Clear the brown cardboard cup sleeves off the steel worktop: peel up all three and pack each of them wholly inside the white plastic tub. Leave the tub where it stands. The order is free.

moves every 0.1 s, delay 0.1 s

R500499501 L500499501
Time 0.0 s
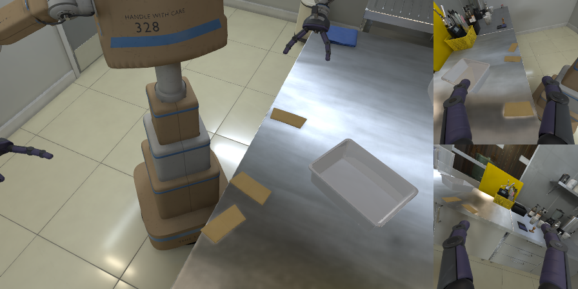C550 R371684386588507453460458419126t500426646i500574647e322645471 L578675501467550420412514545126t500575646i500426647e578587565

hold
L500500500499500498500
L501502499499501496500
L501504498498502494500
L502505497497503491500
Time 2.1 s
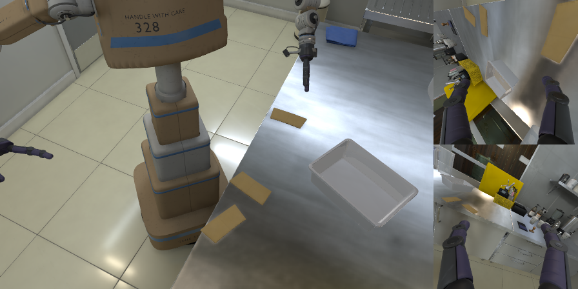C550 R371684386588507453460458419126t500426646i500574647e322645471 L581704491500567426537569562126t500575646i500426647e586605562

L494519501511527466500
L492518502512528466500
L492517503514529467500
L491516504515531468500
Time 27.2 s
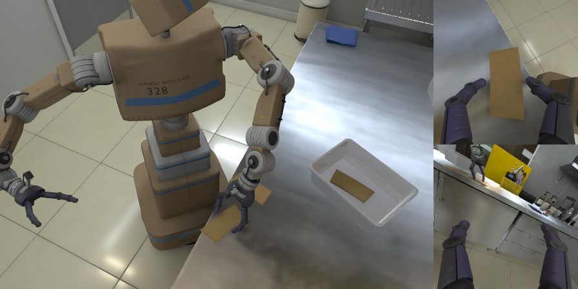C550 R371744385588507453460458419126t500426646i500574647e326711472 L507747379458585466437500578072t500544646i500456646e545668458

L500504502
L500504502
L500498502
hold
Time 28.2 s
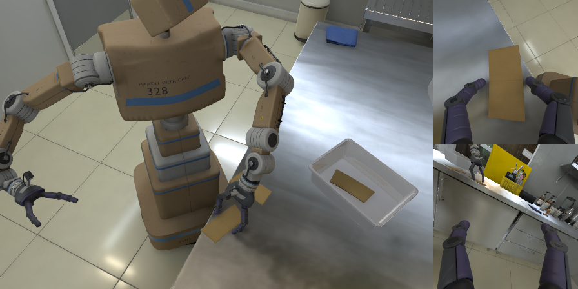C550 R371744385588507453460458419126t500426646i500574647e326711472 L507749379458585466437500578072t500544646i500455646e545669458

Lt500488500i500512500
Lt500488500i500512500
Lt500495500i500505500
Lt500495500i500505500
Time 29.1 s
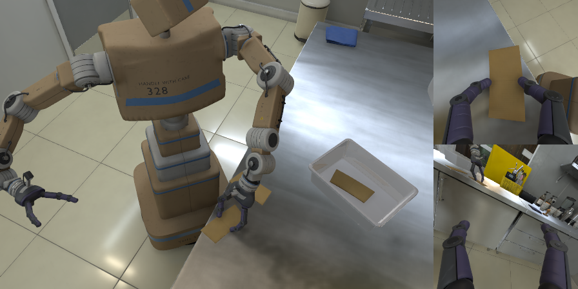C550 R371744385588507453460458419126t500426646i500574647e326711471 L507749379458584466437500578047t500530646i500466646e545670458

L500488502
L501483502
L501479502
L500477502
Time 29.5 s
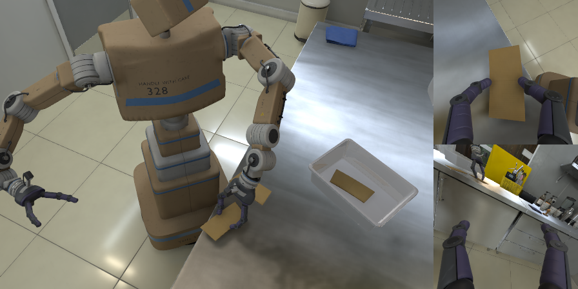C550 R371744385588507453460458419126t500426646i500574647e326711472 L507744379458584466437500578047t500530646i500466646e546667459

L500483502
L501491501
L501497501
hold
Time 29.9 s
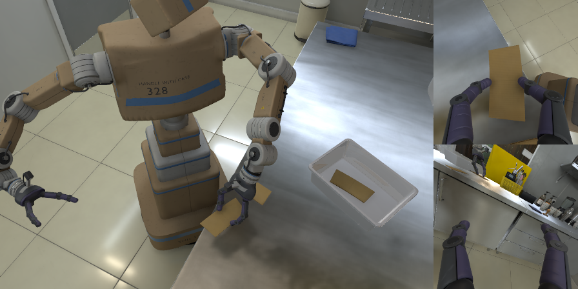C550 R371744385588507453460458419126t500426646i500574647e326711472 L507738379458584466437500578047t500530646i500466646e546663460

hold
hold
L506491504499500500500
L514484506
L526481510499499500500
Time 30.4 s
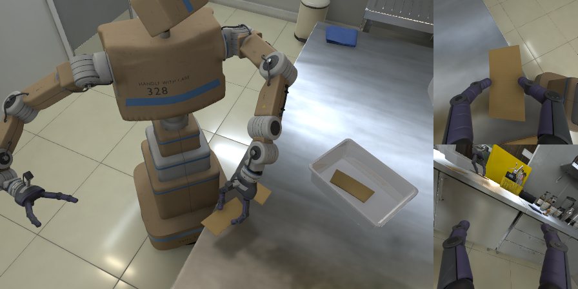C550 R371744385588507453460458419126t500426646i500574647e326711472 L509736380459584466437501578047t500530646i500466646e547662460

L536482513500498500500
L542483516501494500500
L546484517501489500500
L547485517501485501500
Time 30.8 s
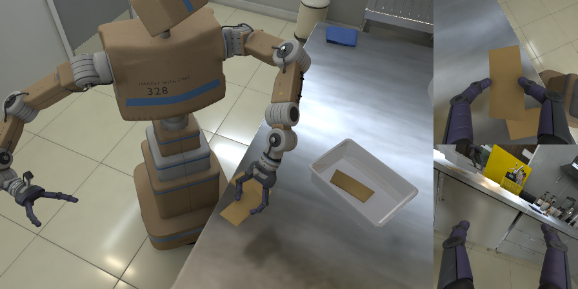C550 R371744385588507453460458419126t500426646i500574647e326711472 L524729385461584463432501573047t500530646i500466646e557655467

L545488517501483501500
L543489516500482500500
L540490515500482499500
L538491515501482500500
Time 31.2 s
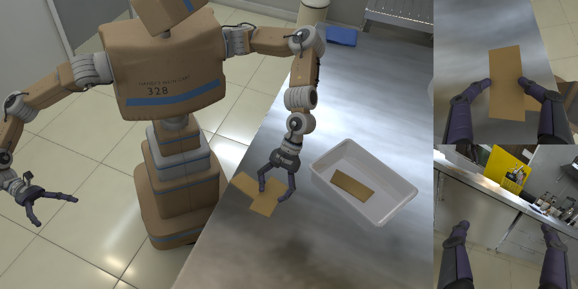C550 R371744385588507453460458419126t500426646i500574647e326711471 L544724391471584454416500554047t500530646i500466646e569651478

L536492514501482500500
L535493513500482500500
L536494513500482500500
L535494513501482500500
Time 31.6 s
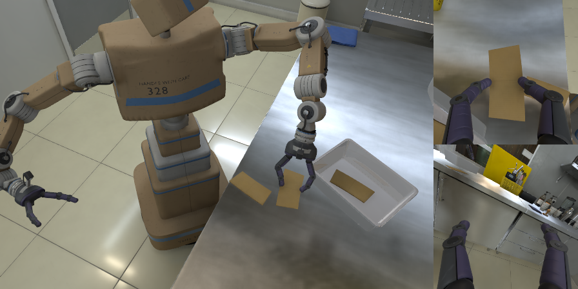C550 R371744385588507453460458419126t500426646i500574647e326711471 L560721396484584448404500529047t500530646i500466646e576648487

L536494513501482499500
L536494514500482499500
L537495514500481500500e510506512
L539496514500481500500e510509509
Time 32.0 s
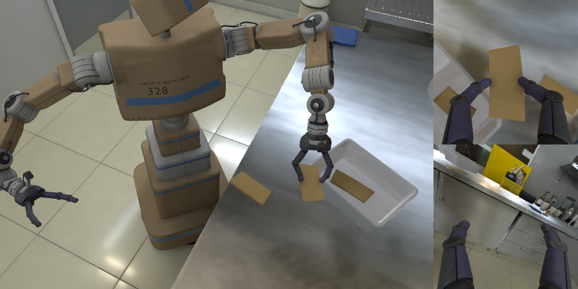C550 R371744385588507453460458419126t500426646i500574647e326711471 L575719401498585447400500503047t500530646i500466646e579648493

L541498514500482499500
L544500516500482499500
L546501516500483500500
L547507516501486500500e507512505
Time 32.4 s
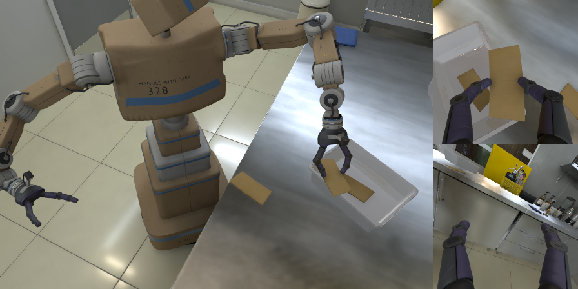C550 R371744385588507453460458419126t500426646i500574647e326711471 L594719407513584448403500476047t500530646i500466646e584650498

L546515516501488500500e508517504
L538528514500493499500
L529537511
L516538507
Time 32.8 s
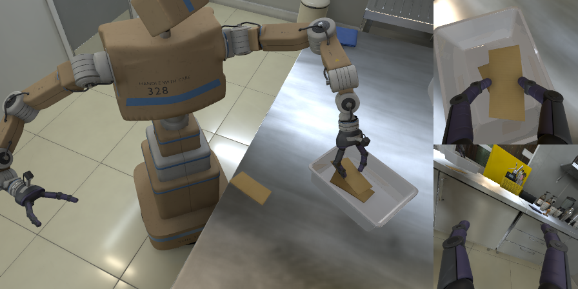C550 R371744385588507453460458419126t500426646i500574647e326711471 L612729413520585451407500463047t500530646i500466646e587657500

L506535503
L502529502
L500523502
L500515501
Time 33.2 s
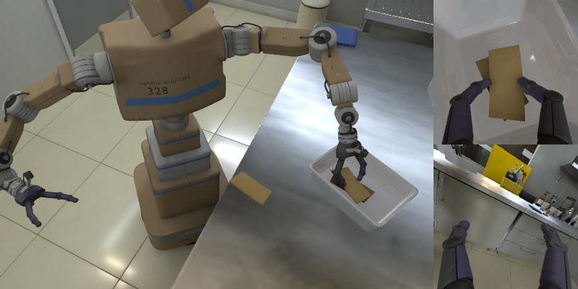C550 R371744385588507453460458419126t500426646i500574647e326711471 L615743414520585451407500463047t500530646i500466646e589665500

L500509501i500525493
Lt500489497i500519496
Lt500499499i500507499
Lt500505500i500499500
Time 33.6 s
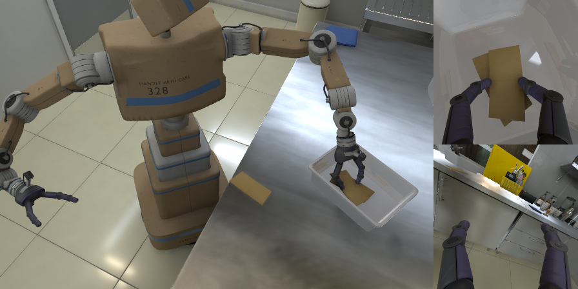C550 R371744385588507453460458419126t500426646i500574647e326711471 L615747414520585451407501463047t500530646i500466647e589667499

Lt500506500i500498500
Lt500506500i500496500
Lt500503500i500497500
Li500499500
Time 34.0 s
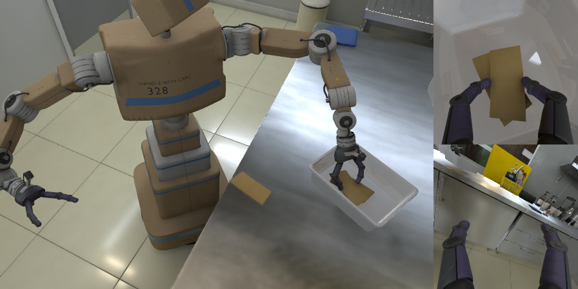C550 R371744385588507453460458419126t500426646i500574647e326711471 L615747414520585451407500463056t500537646i500465646e589667499

Lt500499500
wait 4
L499499501
hold
hold
L500499501
hold
L500497501t500506500i500494500
L499489501500499500500t500509500i500491500
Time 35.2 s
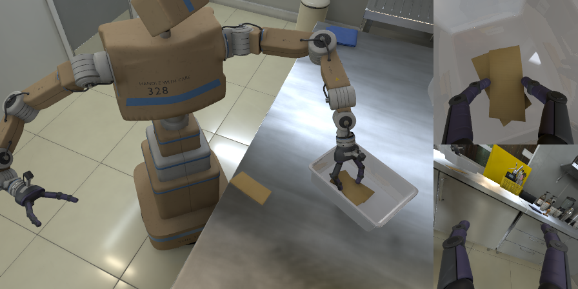C550 R371744385588507453460458419126t500426646i500574647e326711471 L615747414520585451407500463055t500536646i500464646e589667499

L498480501500498500500
L495469501500497501500
L491461501500497501500
L483457500501496500500
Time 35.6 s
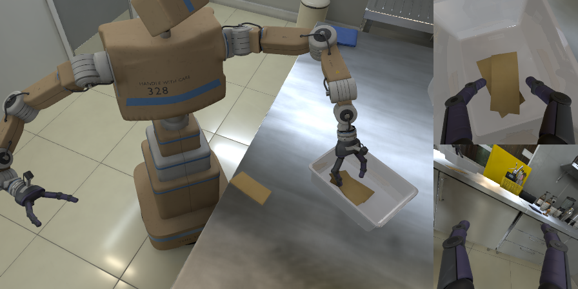C550 R371744385588507453460458419126t500426646i500574647e326711471 L613737414521585451408500460072t500545646i500456646e589664500

L474458500501495500500
L465466500501494501500
L457473500501493501500e486476489
L452483500501493501500e484479484
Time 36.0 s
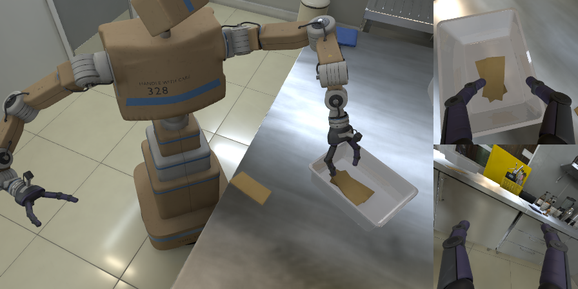C550 R371744385588507453460458419126t500426646i500574647e326711471 L601722414524585453412499453073t500545646i500456646e587655500

L450491500501493500500e484486480
L449499501502493501500e482491476
L449505501502492501500e479492472
L451509501501492501500e476494470
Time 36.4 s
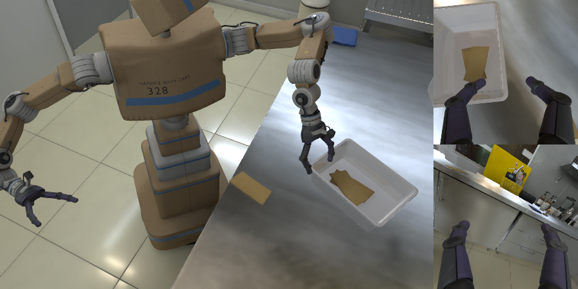C550 R371744385588507453460458419126t500426646i500574647e326711471 L580719414529586457417500444073t500545646i500456646e580648493

L452511500501493501500e473494470
L452515500501493501500e467493469
L454517501501493501500e465496469
L454520501501493501500e464501469
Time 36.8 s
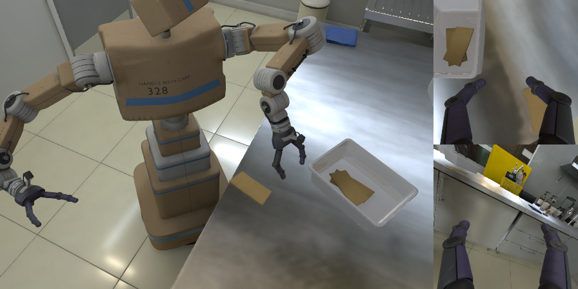C550 R371744385588507453460458419126t500426646i500574647e326711471 L559725413533586462424500435073t500545646i500456646e568645481

L455521501501494501500e460501471
L457524501500494501500e458505473
L458525501500495501500
L465524501500496501500
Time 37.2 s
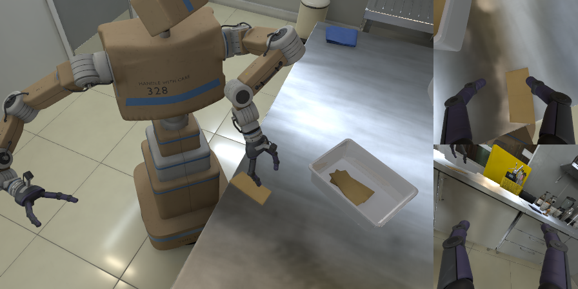C550 R371745385588507453460458419126t500426646i500574647e326711471 L540735414536587466430500428073t500545646i500456646e551645469

L473522501500497501500
L483518501500498501500
L490513501
L495508501
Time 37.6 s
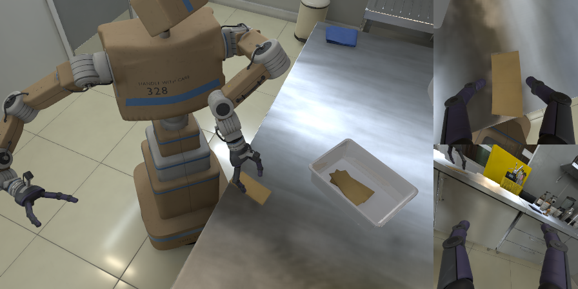C550 R371744385588507453460458419126t500426646i500574647e326711472 L529744414536587467433500425073t500545646i500456646e540652461

L498504502500500500500
hold
L501499501
hold
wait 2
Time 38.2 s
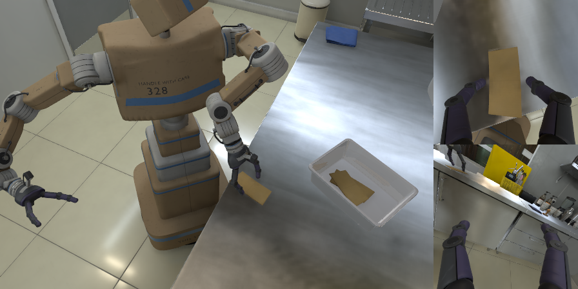C550 R371744385588507453460458419126t500426646i500574647e326711471 L528746414536587468433500425073t500545646i500456646e539654460

hold
L501500502
L501501502
L501502502
L501503502
L501504502
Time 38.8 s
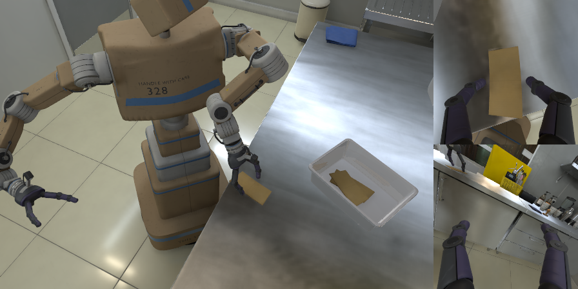C550 R371744385588507453460458419126t500426646i500574647e326711471 L528747414536587468433500425073t500545646i500456646e539654460

L501504502
L501504502
L501504501
L500499501
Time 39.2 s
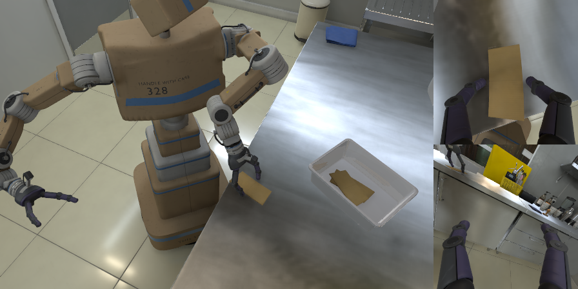C550 R371744385588507453460458419126t500426646i500574647e326711471 L529749414536587468433500425073t500545646i500456646e539656460

hold
Li500500501
hold
hold
hold
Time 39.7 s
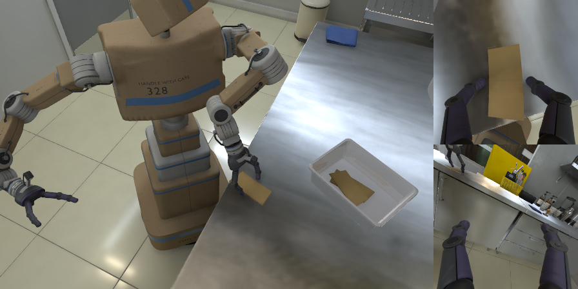C550 R371744385588507453460458419126t500426646i500574647e326711471 L529749414536587468433500425073t500545646i500456647e539656460

L501499501t500496500i500503500
Lt500488500i500512500
Lt500488500
Lt500488500i500512500
Lt500498500i500503500
Lt500492498i500513497
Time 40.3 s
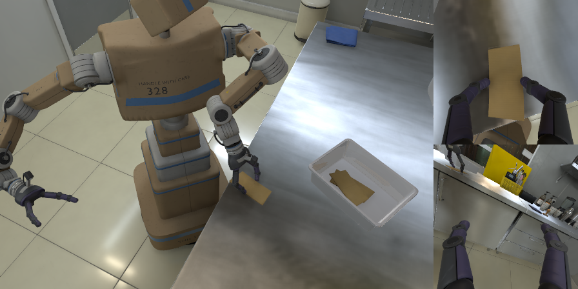C550 R371744385588507453460458419126t500426646i500574647e326711471 L529749414536587468433500425053t500533646i500464647e539656460

Lt500486496i500523494
Lt500483496i500526493
hold
L500497501
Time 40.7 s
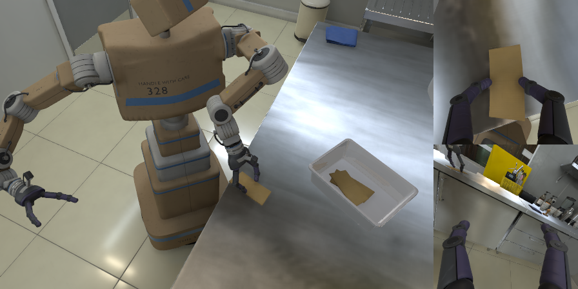C550 R371744385588507453460458419126t500426646i500574647e326711471 L529749414536587468433500425048t500531645i500467646e539656460

L501494501
L501488502
L500483502e497487504
L500479501e494480507
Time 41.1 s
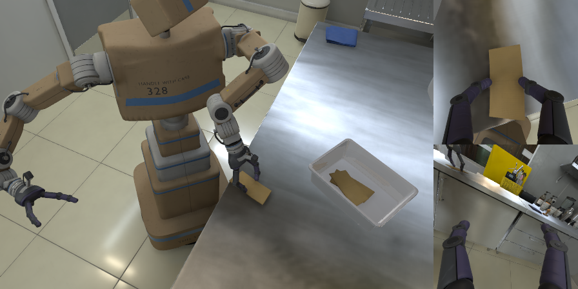C550 R371744385588507453460458419126t500426646i500574647e326711471 L529746414536587468433500425047t500531646i500467646e539654460

L501477501e494481507
L501483502
hold
hold
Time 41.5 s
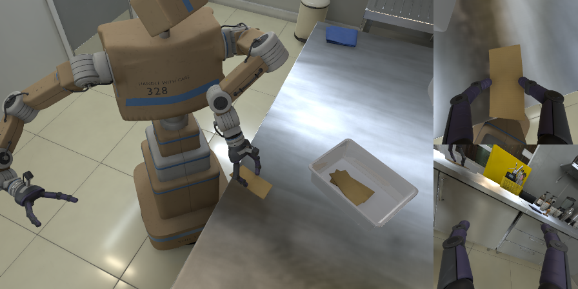C550 R371744385588507453460458419126t500426646i500574647e326711471 L529738414536587467433500425047t500531646i500467646e538647463

L500499501
hold
L506493501
L514487501
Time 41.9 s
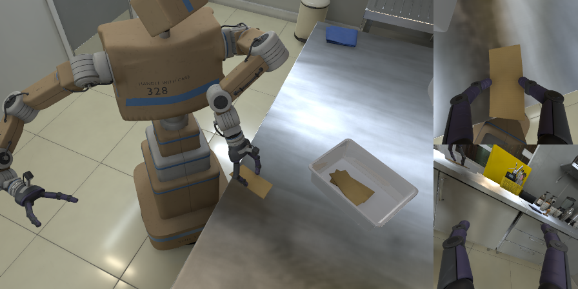C550 R371744385588507453460458419126t500426646i500574647e326711471 L529738414536587468433500425047t500531646i500467646e538647463

L525482502500501500500
L535478502
L542477502499502500500
L547477502499502499500
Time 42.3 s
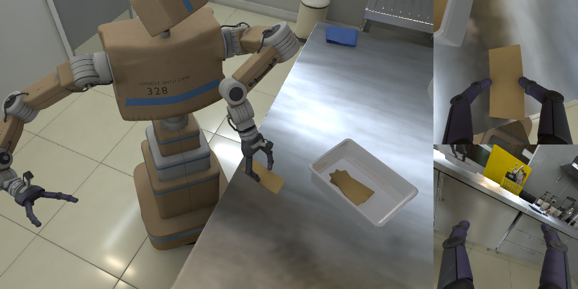C550 R371744385588507453460458419126t500426646i500574647e326711471 L541730414536587467432500426047t500531646i500467646e546642468

L550478502500502499500
L550479502500503499500
L551482502499503499500e527495526
L552484502499503499500e527501525
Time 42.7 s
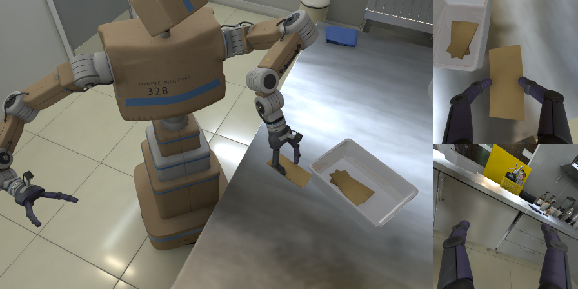C550 R371744385588507453460458419126t500426646i500574647e326711471 L562721414535587465429500429047t500531646i500467646e561639479

L552488502499503499500e529510522
L554491502499503499500e529515521
L554496502499503499500e526518518
L552501502499503499500e524522515
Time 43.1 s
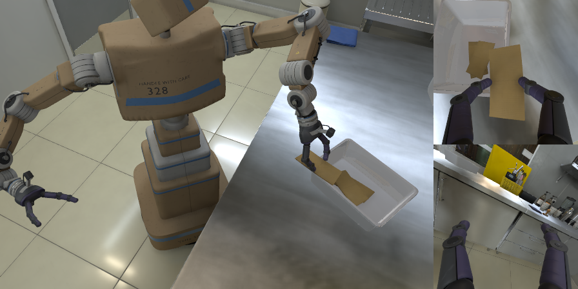C550 R371744385588507453460458419126t500426646i500574647e326711471 L584717414534586462426500433047t500531646i500467646e574642490

L552508502499503499500e522526512
L550517502499503498500e519529510
L542527502499503498500e514527506
L534535502499503499500e511526503
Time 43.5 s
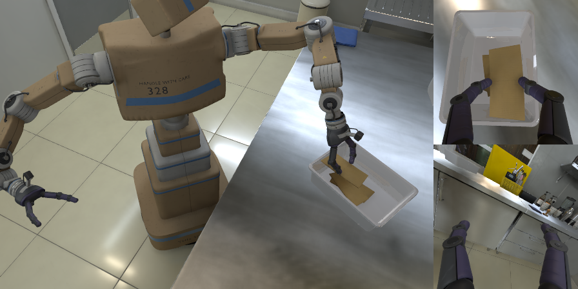C550 R371744385588507453460458419126t500426646i500574647e326711471 L606723414533586460423500436047t500531646i500467646e583652495

L524538502499503499500e510529501
L514537501
L507531501
L503525501499501500500
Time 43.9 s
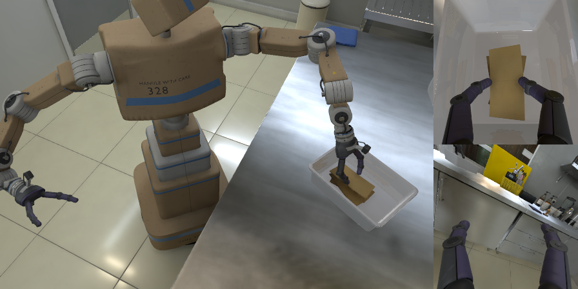C550 R371744385588507453460458419126t500426646i500574647e326711471 L615739415533585459421501438047t500531646i500467646e587663496

L500516501
L499510501499501500500
L499504500t500487497i500521495
L500501501t500496499i500509498
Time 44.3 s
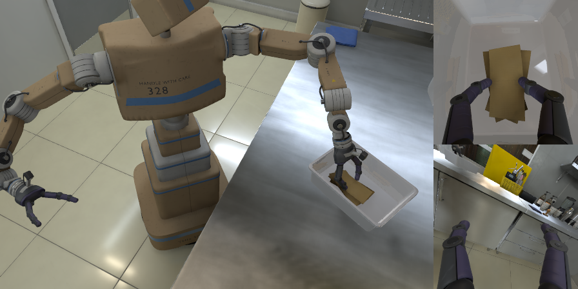C550 R371744385588507453460458419126t500426646i500574647e326711471 L616746415532585458420500439047t500531646i500467646e588668496

Lt500504500i500499500
L500499501t500505500i500497500
Lt500506500
Lt500504500
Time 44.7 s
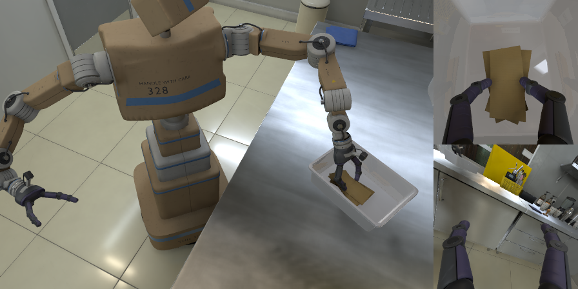C550 R371744385588507453460458419126t500426646i500574647e326711471 L616746414532585458420500439052t500534646i500466646e588668496

Lt500501500
hold
hold
L499490503t500505500i500494500
L497479505499500499500t500506500
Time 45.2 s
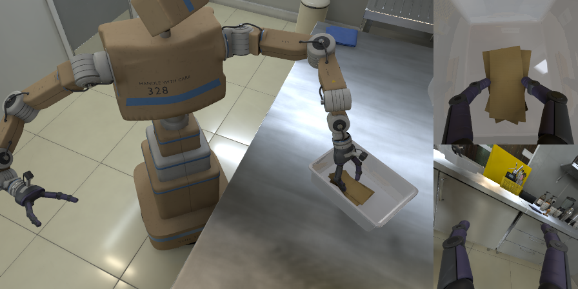C550 R371744385588507453460458419126t500426646i500574647e326711471 L616746415532585458420500440056t500537646i500464646e588668496

L493470510498500499500t500507500i500492500
L489465515498500498500t500505500
L485462519498500498500t500506500i500494500
L481460523497500498500t500505500i500495500
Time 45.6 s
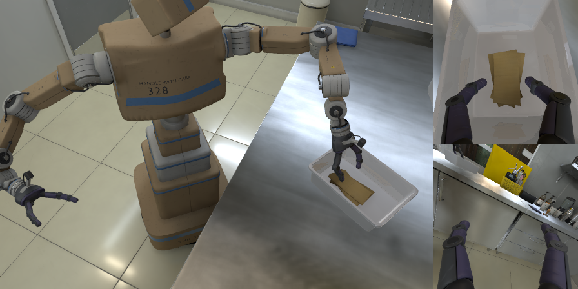C550 R371744386588507453460458419126t500426646i500574647e326711471 L612733419534583455420500440071t500544646i500457646e590663502

L479460526497500497500t500506500i500494500
L478462527497500497500t500505500i500495500
L477463528497500498500t500505500i500494500e499484521
L478465528498499498500t500504500i500495500e496479520
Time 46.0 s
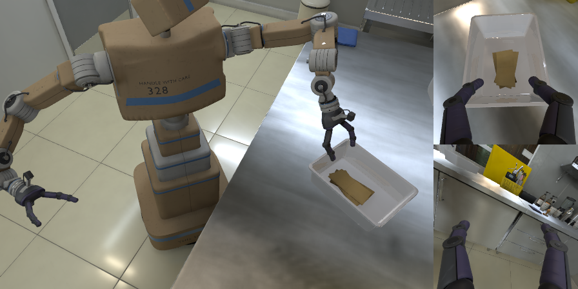C550 R371744386588507453460458419126t500426646i500574647e326711471 L603716430537578450420500440084t500551646i500451647e592658513

L480469526499499498500t500505500i500494500e494477517
L482475523499500499500e494482514
L487481517t500505500i500494500e496489509
L492488512500499500500t500504500e497493504
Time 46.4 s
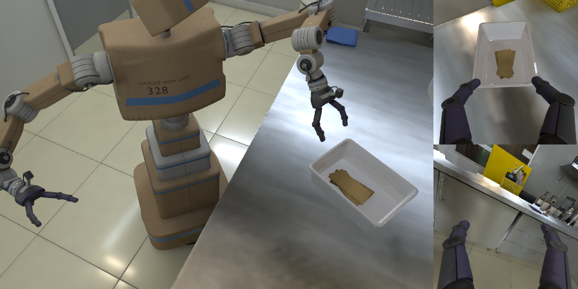C550 R371744385588507453460458419126t500426646i500574647e326711471 L595704440539576448420500440095t500556646i500445647e590650522

L496494506
hold
hold
hold
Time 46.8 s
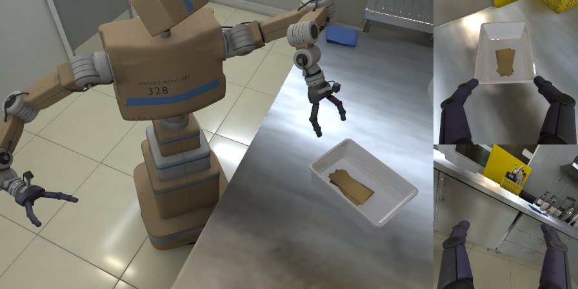C550 R371744385588507453460458419126t500426646i500574647e326711471 L593702441540576448421500439101t500559646i500441647e589648523

hold
hold
hold
hold
